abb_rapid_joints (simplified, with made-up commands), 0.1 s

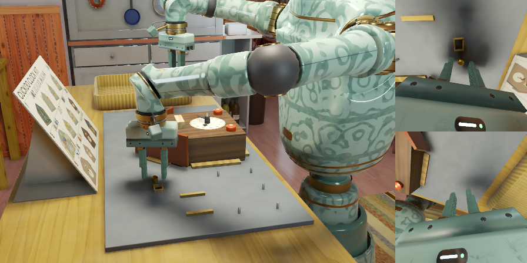R joints 111 57 -93 118 -119 115 -14, 431 -249 174, 0 -1 -100, 60 -80 0, 23. L joints 99 28 -105 81 119 -91 -25, 557 160 35, 0 0 -100, 97 -25 0, 34. Torso joints 296. Base. Camera 641 1027 475, -20 -91 -36, -98 21 -1
T_ROB_R: MoveAbsJ [111.5,56.6,-92.7,118.0,-118.7,115.1,-13.9], v10, fine, tool0;
T_ROB_R: g_MoveTo 23.5;
T_ROB_L: MoveAbsJ [99.3,28.1,-104.6,81.3,119.3,-90.6,-24.8], v10, fine, tool0;
T_ROB_L: g_MoveTo 34.4;
Set_torso [296.4];
Set_base [0.0,0.0,0.0];

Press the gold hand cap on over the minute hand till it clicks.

T_ROB_L: MoveAbsJ [99.2,27.7,-106.0,81.0,118.7,-88.7,-25.5], v60, fine, tool0;
